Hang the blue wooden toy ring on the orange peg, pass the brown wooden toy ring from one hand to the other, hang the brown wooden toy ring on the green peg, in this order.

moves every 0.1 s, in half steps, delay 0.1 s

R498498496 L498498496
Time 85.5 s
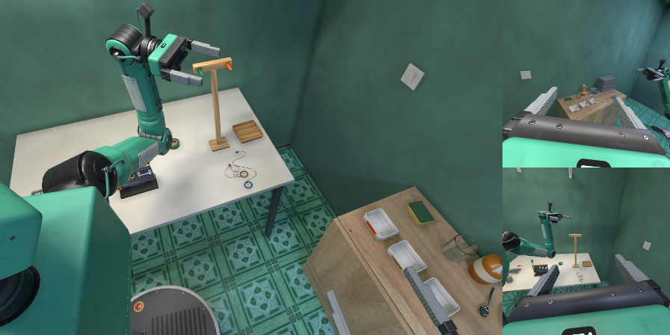C553 R548603276477507597595478524110e524674182 L478591393596507474473505404110e419680413

hold
L499496494501502497500
L501494488502506495500e500506496
L504490482500510491500e497508495
L506488477501514488500e499510494
R497498499 L507484470501516484500e500514491
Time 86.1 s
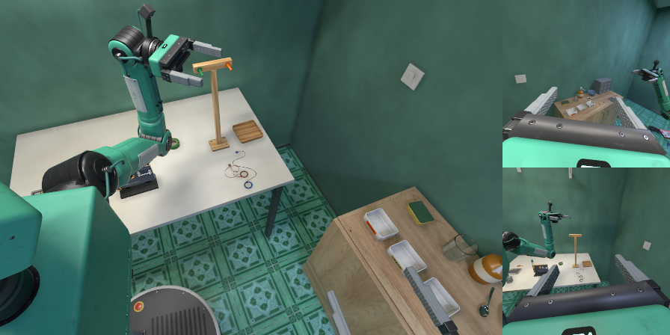C553 R548603276477507597595478524110e524674182 L480589390595501467467507406110e419681412

L507480465501520479500e499516489
L506476463499522476500e499520485
L504472464494524471500e498522483
L502468465491524469500e497526481
L499466471487522466500e498528479
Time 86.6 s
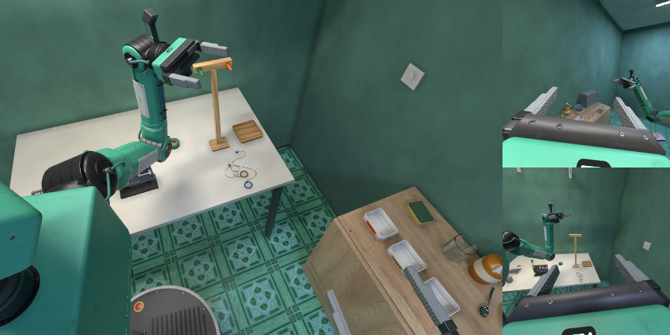C553 R548603277477507597595478524110e524674182 L482583381584479450451513414110e418686409

L495462478483520462500e496528475
L492460488477518460500e495532473
L492460502471514461500e494532471
L492464520464510460500e494532470
L495470538459504463500e491534469
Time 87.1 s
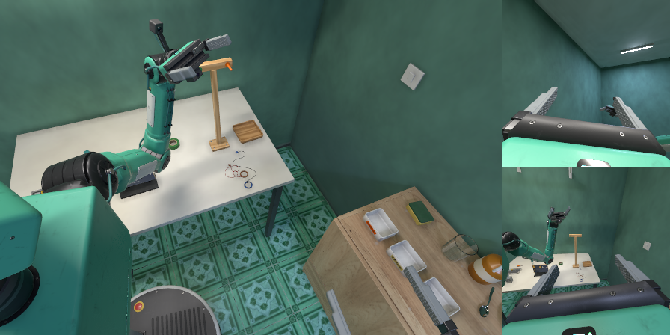C553 R548603276477507597595478524110e524674182 L480573382560436451444511418110e416694402

L502480557451498466500e490534467
L509492574445492472500e490534462
L517512590441486481500e489534461
L525534602436482490500e486534460
L535560608435478500500
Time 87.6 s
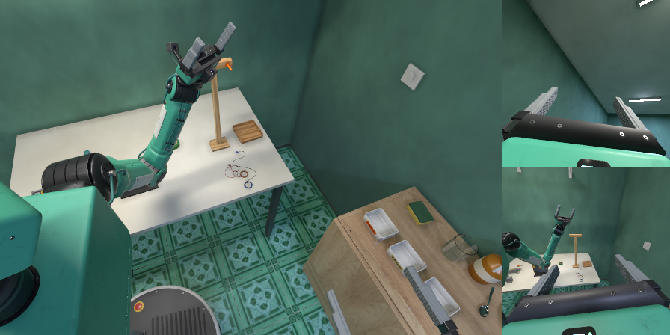C553 R548603276477507597595478524110e524674182 L485574402549413492451480415110e412702393

L545588612434474511500e482532460
L552616606432472521500e482530460
L559644594433474532500e481528458
L558668578436476542500e479524459
L555688560440478553500e480522461
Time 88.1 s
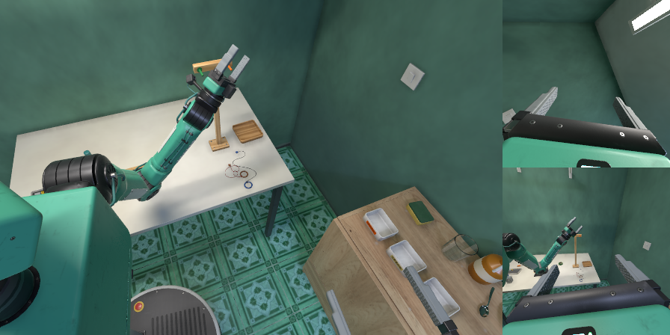C553 R548603276477507597595478524110e524674182 L500608429561440552482426436110e407710382

L550706537444482562500e482520460
L543718519449486568500e485520461
L533730503456488576500e489518461
L522738491464492583500e495518460
L511738481471498589500e504518460
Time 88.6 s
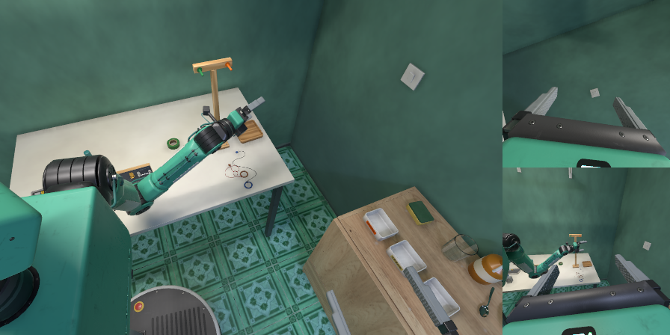C553 R548603276477507597595478524110e524674182 L511667433568512572545415472110e402716370

L501720475477504588500e512518462
L494692470485508581500e519514466
L489664470491512574500e520512469
L485640470492514564500e522510473
L485618470493516557500e521508476
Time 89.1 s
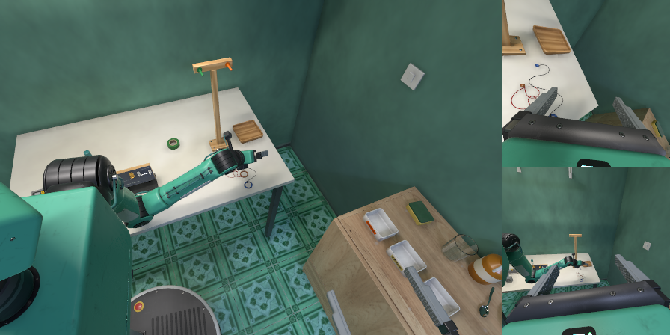C553 R548603276477507597595478524110e524674182 L511718426545563564589463474110e405720360

L486598471494516550500e521506480
L486580473494514541500e520506483
L487566475495512534500e517506485
L489550479496510527500e512504489
L490532485496508518500e510502493
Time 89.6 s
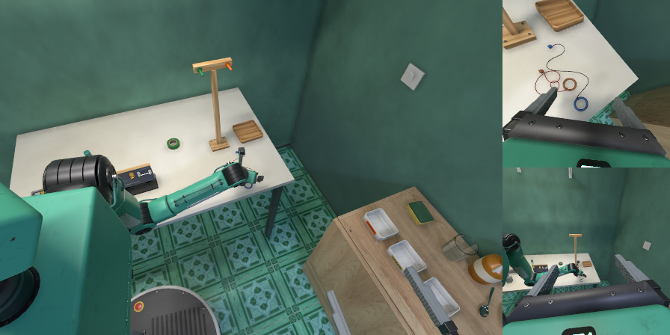C553 R548603276477507597595478524110e524674182 L508739419526578557593496463110e409721356

L494518492498504510500e507502496
Le506500499
L499500498
hold
hold
hold
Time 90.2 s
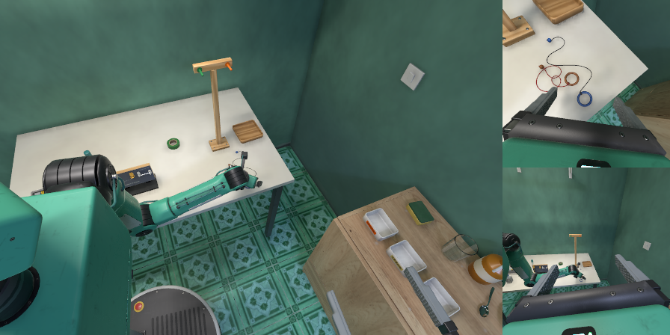C553 R548603276477507597595478524110e524674182 L507741418523580556592500461110e409722355

hold
hold
L496496500
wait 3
L502518504500500500467
L503538505500500500460
L504546507500502500462
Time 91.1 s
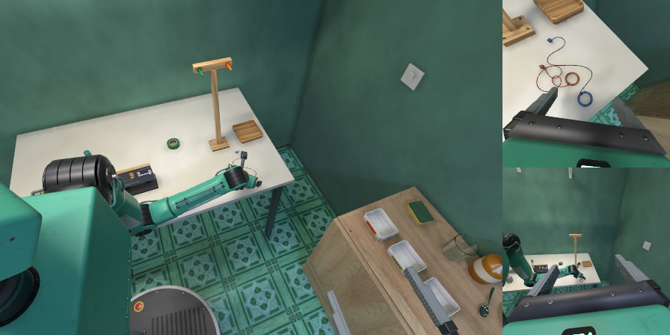C553 R548603276477507597595478524110e524674182 L507744419523580556592500461087e409722355

L503542505e504502494
L502534504500500500500
L500526500
L498512501
hold
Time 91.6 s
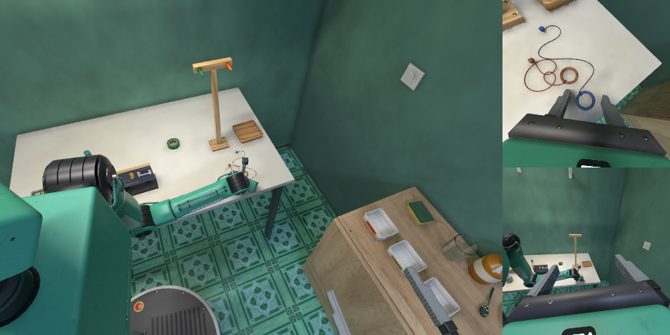C553 R548603276477507597595478524110e524674182 L508754420523580556592500461060e409722354

hold
L499498498500500500460
L499498498500500500460
L500500500500500500460
L498500501500500500490
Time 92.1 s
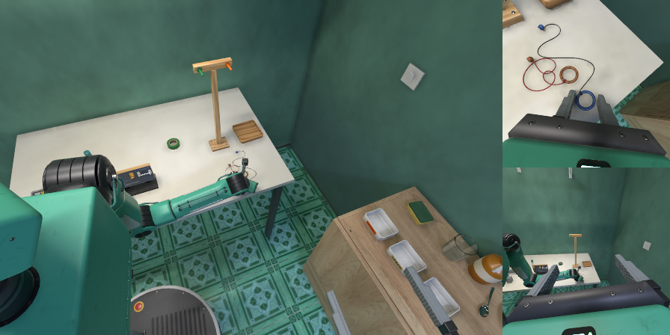C553 R548603276477507597595478524110e524674182 L508754420523580556592500461039e409722354

L497494499500500500490
L496474496500500500490
L495452491
L494436488
L494434488e510500502
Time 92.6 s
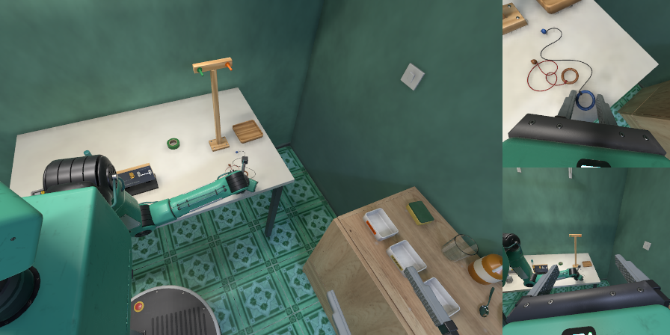C553 R548603276477507597595478524110e524674182 L507747419523580556592500461039e408722355

L495458491
L498484496
hold
hold
L496470496508498498500
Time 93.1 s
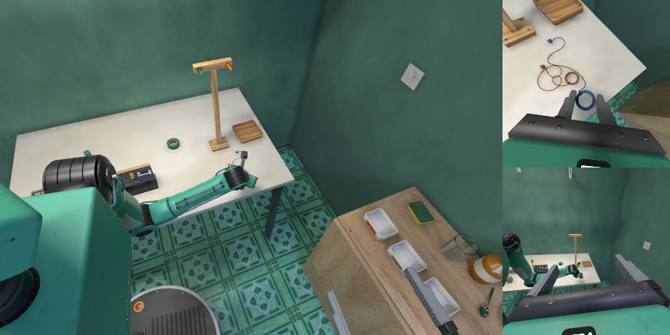C553 R548603276477507597595478524110e524674182 L507740417523580555592500461039e409722355

L489438492517496498500
L484412499526492498500e502498504
L483398511533490499500e507498510
L481394521536490500500e510494520
L480398531536488500500e510492529
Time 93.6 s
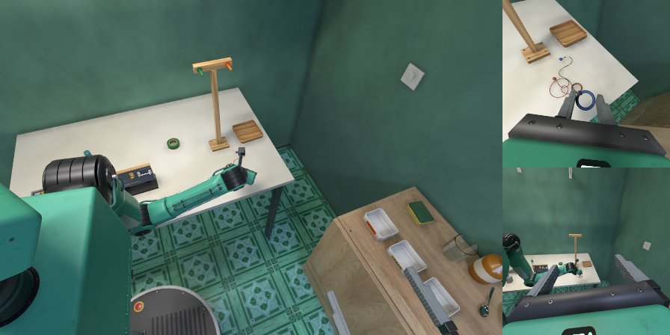C553 R548603276477507597595478524110e524674182 L504720418521566572594506467039e409721357

L479402538536486500500e510490533
L480406539537486502500e512488537
L481410541537486502500e511488539
L479412542537486502500e512486541
L480414544535486502500
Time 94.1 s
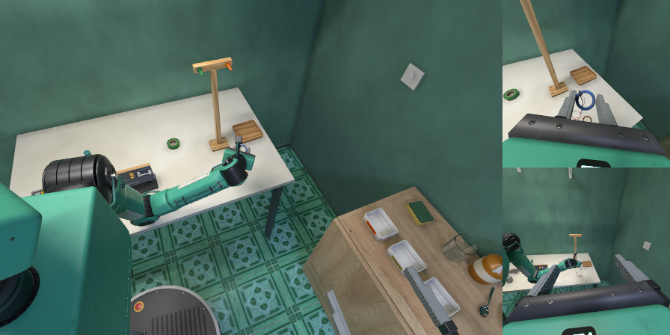C553 R548603276477507597595478524110e524674182 L499696428510539592597515483039e411718367

L481416546535486502500
L480416548536484504500
L481416550536484504500
L480416553535484507500
L480416553535484507500
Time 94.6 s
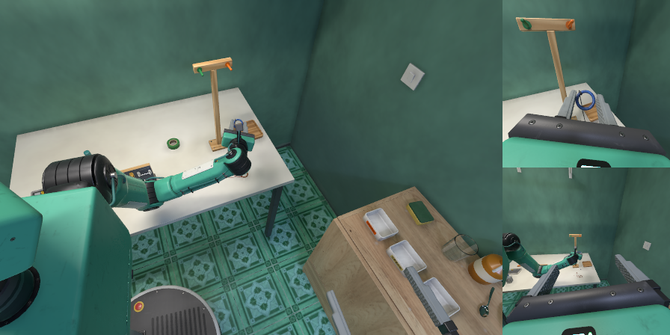C553 R548603276477507597595478524110e524674182 L494673442496508600598521503039e413712380

L481418555533484508500
L481420555530486507500
L483428551528488506500
L488442542521490505500
L494466523513494503500
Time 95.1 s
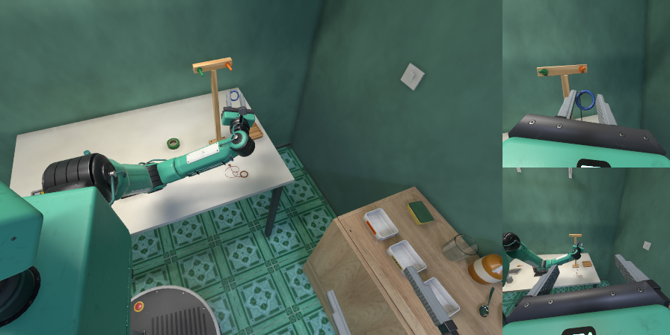C553 R548603277477507597595478524110e524674182 L489653456482480596595524522039e415703392

L496486506
hold
hold
hold
hold
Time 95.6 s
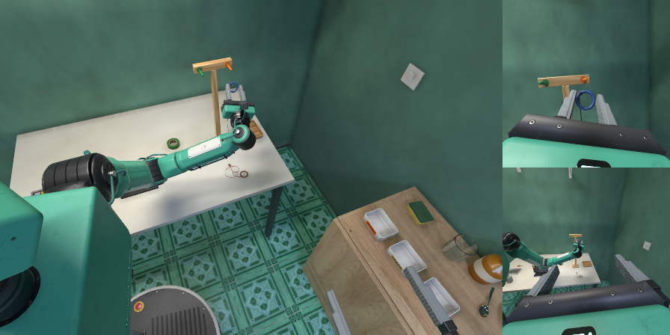C553 R548603276477507597595478524110e524674182 L489650458481476595594523525039e415703393

hold
L498500496
hold
L498498496
hold
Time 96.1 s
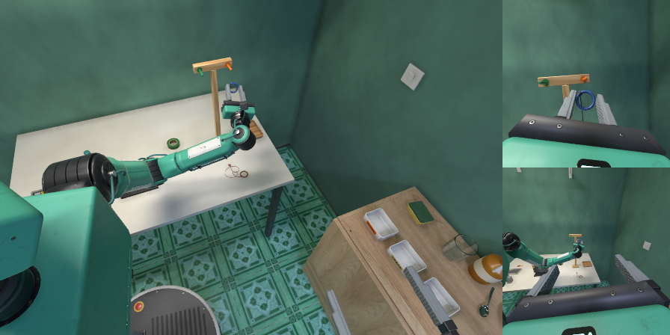C553 R548603277477507597595478524110e524674182 L489651458481476595594523525039e415703393

hold
hold
hold
hold
hold
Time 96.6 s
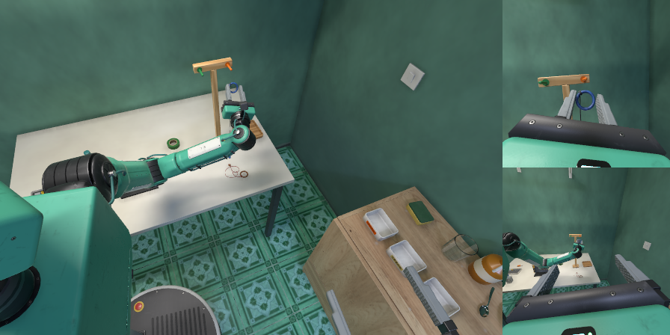C553 R548603277477507597595478524110e524674182 L489651458481476595594523525039e415703393

hold
hold
hold
hold
hold
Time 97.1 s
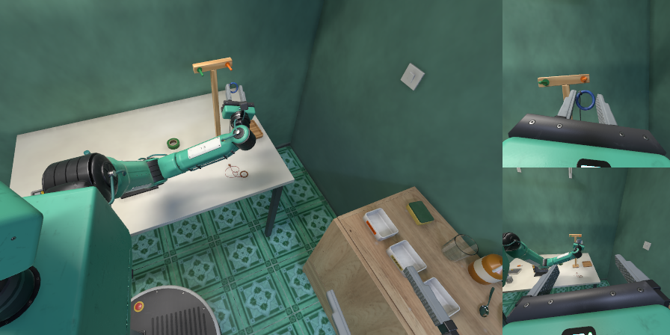C553 R548603277477507597595478524110e524674182 L489651458481476595594523525039e415703393

hold
hold
hold
hold
hold
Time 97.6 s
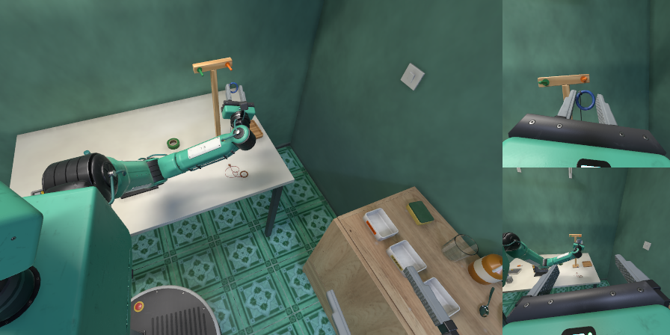C553 R548603277477507597595478524110e524674182 L489651458481476595594523525039e415703393

hold
hold
hold
hold
hold
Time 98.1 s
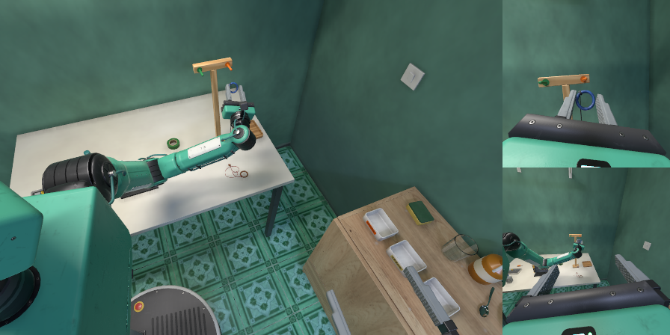C553 R548603277477507597595478524110e524674182 L489651458481476595594523525039e415703393

hold
hold
hold
hold
hold
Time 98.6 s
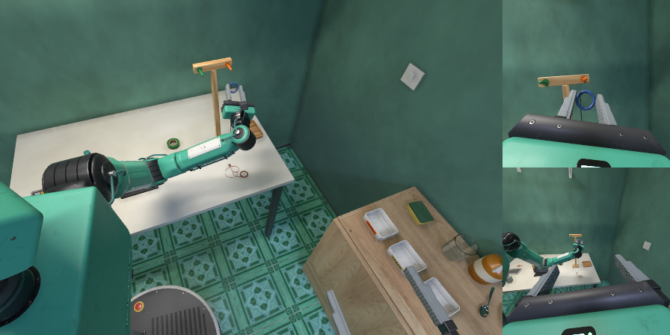C553 R548603277477507597595478524110e524674182 L489651458481476595594523525039e415703393

hold
hold
hold
hold
hold
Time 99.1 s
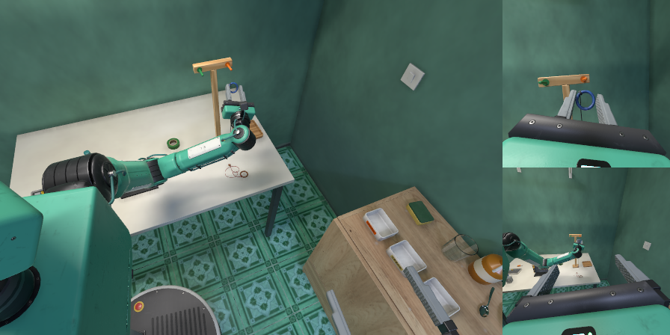C553 R548603277477507597595478524110e524674182 L489651458481476595594523525039e415703393

hold
hold
hold
hold
hold
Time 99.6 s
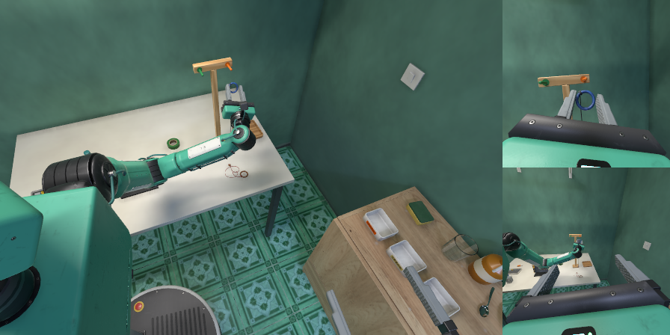C553 R548603277477507597595478524110e524674182 L489651458481476595594523525039e415703393

hold
hold
L498482514
L498466528
L496460536
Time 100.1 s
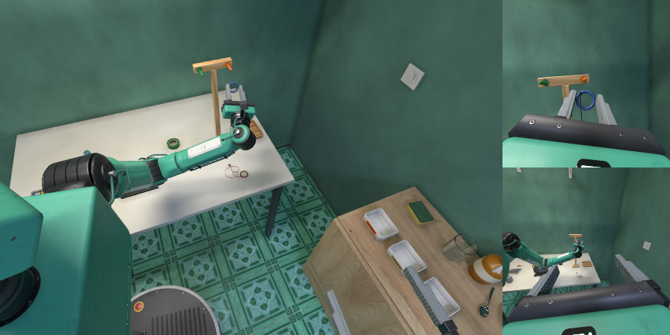C553 R548603276477507597595478524110e524674182 L489649460481476595594523525039e416701395

L494464537
L491472540
L486480543
L480490544
L479498542
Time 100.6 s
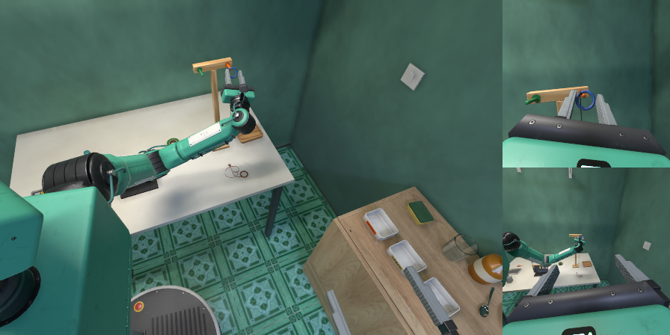C553 R548603277477507597595478524110e524674182 L487642472481476595594523525039e415697400

L483508533
L489512522
R498500496 L491508509
hold
hold
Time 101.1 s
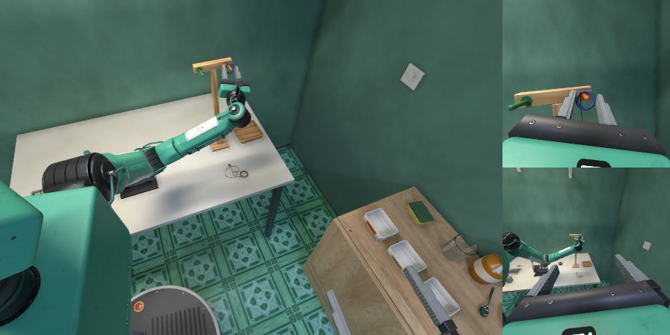C553 R548603277477507597595478524110e524674182 L484644479481476595594523525039e413696401

hold
hold
L499498498
hold
hold
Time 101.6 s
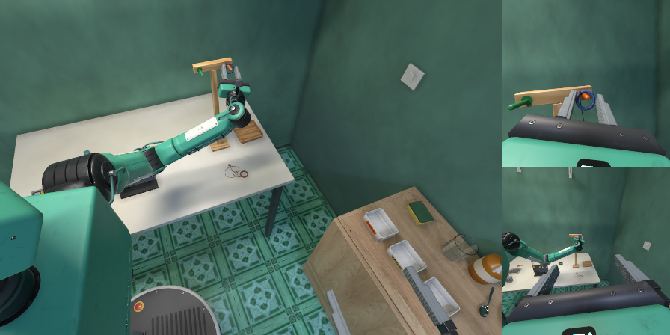C553 R547603277477507597595478524110e524674182 L484644479481476595594523525039e413696401

hold
hold
hold
hold
hold
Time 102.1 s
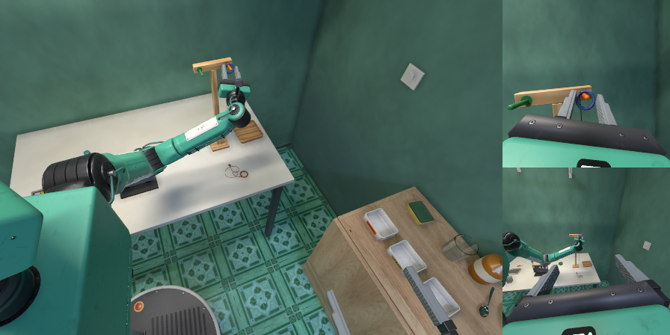C553 R547603277477507597595478524110e524674182 L484644479481476595594523525039e413696401

hold
hold
hold
hold
hold
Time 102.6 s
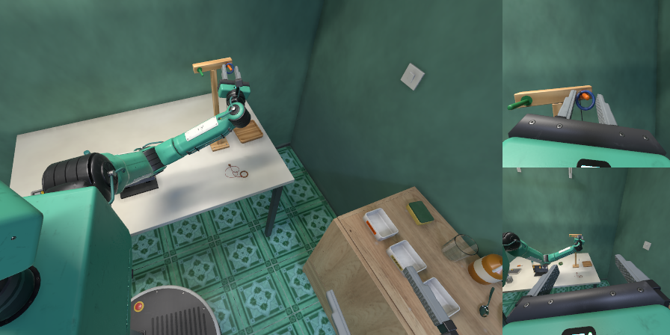C553 R547603277477507597595478524110e524674182 L484644479481476595594523525039e413696401

hold
hold
hold
hold
hold
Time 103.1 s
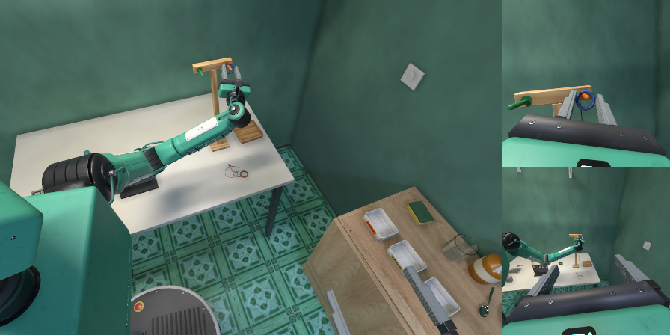C553 R547603277477507597595478524110e524674182 L484644479481476595594523525039e413696401

hold
hold
hold
hold
hold
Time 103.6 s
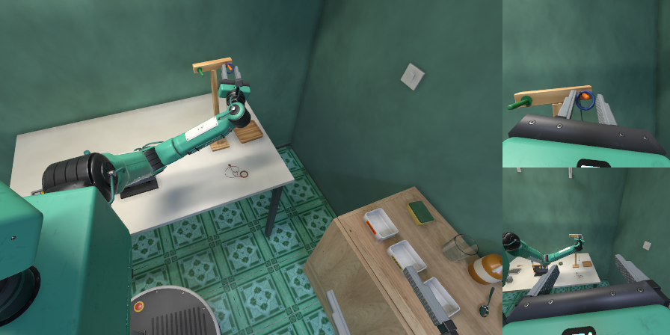C553 R547603277477507597595478524110e524674182 L484644479481476595594523525039e413696401

hold
L498496496500500500521
hold
R498498496
hold
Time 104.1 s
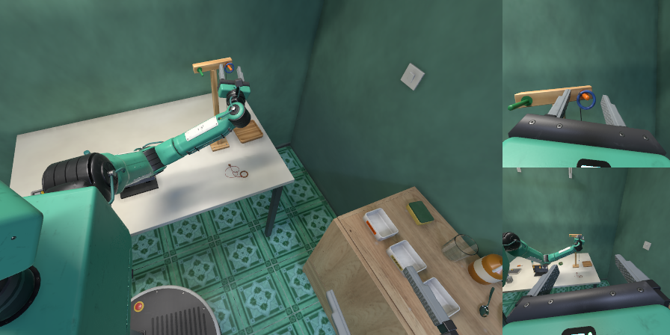C553 R547603277477507597595478524110e524674182 L484644479481476595594523525060e413696401

L500498496
L508496476
L518494448
L528496423496504497500
L533506409491508496500
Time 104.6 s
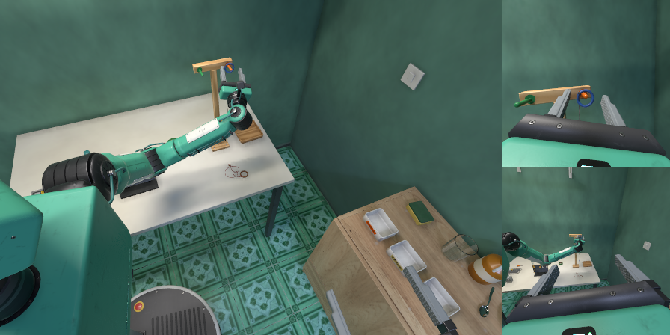C553 R547603277477507597595478524110e524674182 L487644472481477595594523524060e416698398

L527524408485512492500
L521544409478516489500
L516562416474522489500
L511570425473524491500
L507578438474526493500
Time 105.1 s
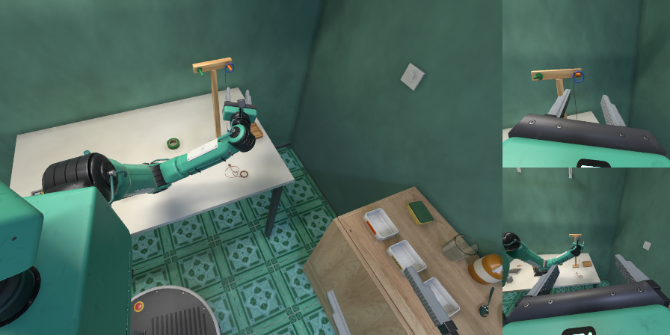C553 R548603276477507597595478524110e524674182 L494655448496496600598518505060e416709385

L505582448475526495500
L502582456476526497500
L501582462475528499500
L500582469475528504500
L499580471476528506500
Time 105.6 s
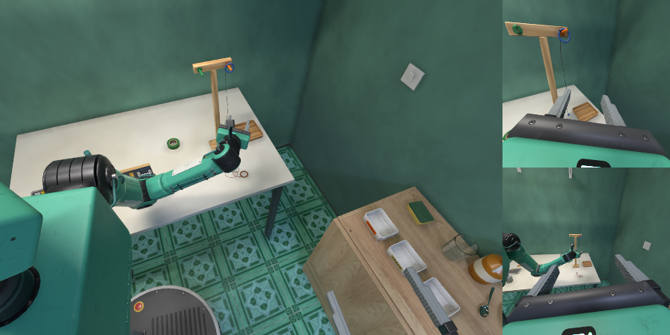C553 R548603276477507597595478524110e524674182 L495677435521518596596514477060e401714375

L499580476476528506500
L500578478477528507500
L500576482475528508500
L498576483476528510500
L498576487477526512500
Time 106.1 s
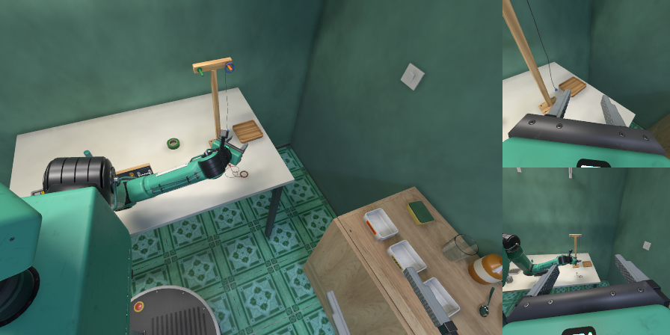C553 R548603276477507597595478524110e524674182 L496701429543542580584512448060e384710375

L497576490475526513500e461474520
L498574492476526514500e466472526
L498574492476526514500e472468532
L500574496476526514500e481466541
L503572501475524517500e492464547
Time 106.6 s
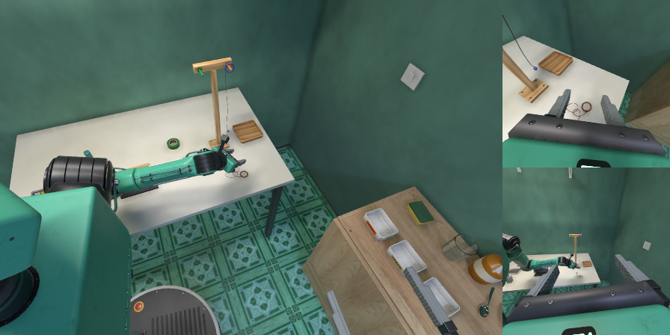C553 R548603276477507597595478524110e524674182 L496719427552562559570509429060e375702382

L505574506475524517500e504464552
L510572511475522517500
L518562518475520517500e526446579
L522548525480518517500e538438584
L514526520488512511500
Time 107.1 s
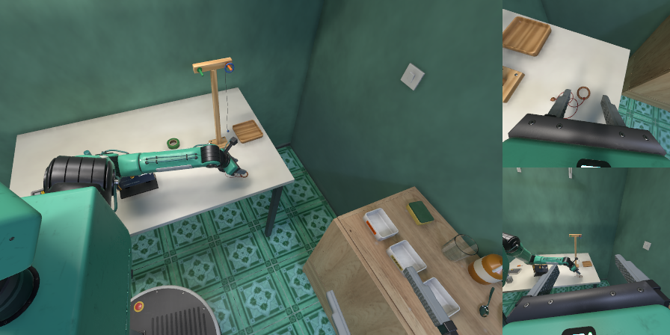C553 R548603276477507597595478524110e524674182 L499738431550580533553502415060e380690399

hold
hold
hold
hold
hold
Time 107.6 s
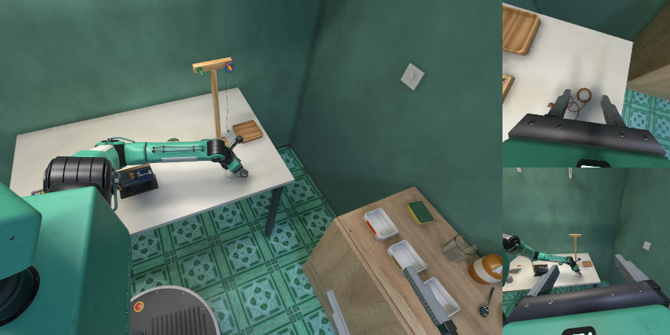C553 R547603276477507597595478524110e524674182 L500740433548583528550500413060e381688401

L500498500
hold
hold
L505518502e513496509
L512540505e522492516
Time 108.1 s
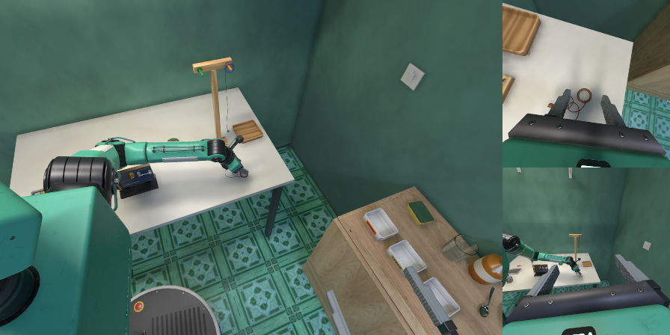C553 R547603276477507597595478524110e524674182 L501743433548583528550500413060e382688402

L513550507
L509546504
L505538502
L503526501
L500514500
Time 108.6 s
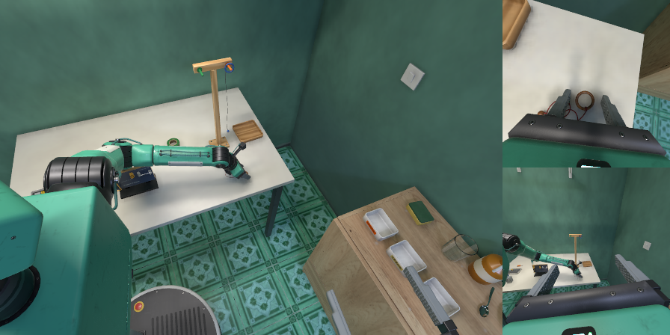C553 R548603276477507597595478524110e524674182 L504753435548583528550500413060e386690402

hold
hold
L498496496500500500460
L499496498500500500460
L499498498500500500460
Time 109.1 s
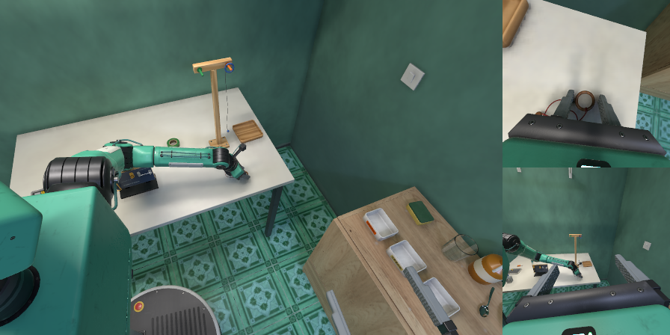C553 R548603276477507597595478524110e524674182 L504754435548583528550500413039e387690401

L499498498500500500490
L498494496500500500490
L494472496500500500490e495494503
L490450494
L487434493
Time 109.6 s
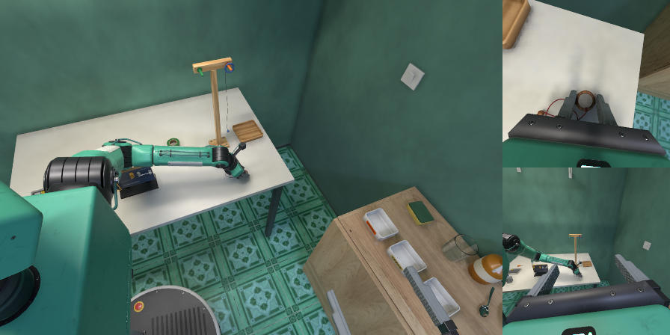C553 R548603277477507597595478524110e524674182 L503749434548583528550500413039e385689402

L487434493
L492456493
hold
hold
hold
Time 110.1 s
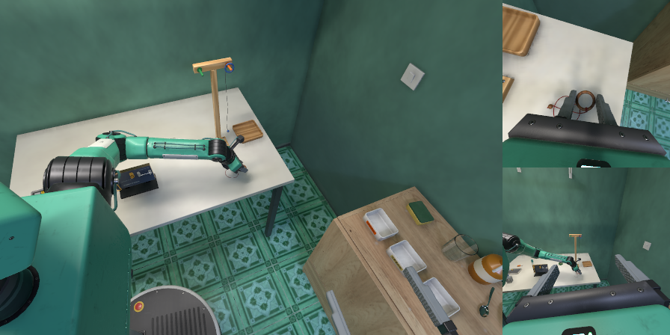C553 R548603276477507597595478524110e524674182 L501740433548583528550500413039e382684406

hold
hold
hold
hold
hold
